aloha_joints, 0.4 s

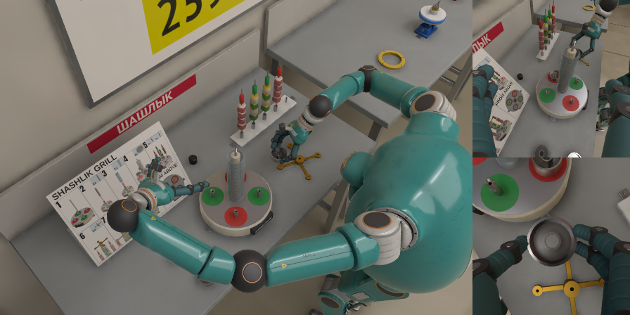R joints 60 49 -48 127 -124 81 -57, 426 -54 144, 35 36 -87, 73 -68 1, 50, tips 0 -34 145, 12 33 146, -12 33 147. L joints 79 69 -34 48 -45 103 -163, 545 334 407, 6 -88 -47, -100 -7 0, 126, tips 0 75 145, 12 -74 147, -12 -74 147. Torso joints 473. Base. Camera 91 804 1334, 31 -51 -80, -86 -51 0
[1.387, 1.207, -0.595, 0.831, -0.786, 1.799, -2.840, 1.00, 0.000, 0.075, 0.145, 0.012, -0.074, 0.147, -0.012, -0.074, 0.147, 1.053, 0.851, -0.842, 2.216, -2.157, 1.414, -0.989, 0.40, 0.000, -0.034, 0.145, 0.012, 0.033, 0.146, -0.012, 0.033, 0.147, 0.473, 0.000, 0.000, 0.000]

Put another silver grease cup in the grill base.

[1.386, 1.207, -0.595, 0.832, -0.785, 1.798, -2.840, 1.00, 0.000, 0.075, 0.145, 0.012, -0.074, 0.147, -0.012, -0.074, 0.147, 1.193, 0.557, -0.966, 2.064, -2.286, 1.496, -0.845, 0.28, 0.000, -0.020, 0.142, 0.012, 0.022, 0.145, -0.012, 0.022, 0.145, 0.473, 0.000, 0.000, 0.000]
